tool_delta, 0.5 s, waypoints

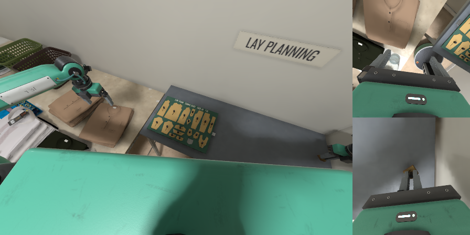R 851 693 152, 1 100 1, 91 0 -42, 11. L -406 495 393, 0 100 0, 100 0 -7, 110. Base. Camera 746, 0 86 52, 100 0 0

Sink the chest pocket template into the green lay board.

R444311477501500513489 L500500500500500500500 B500500500
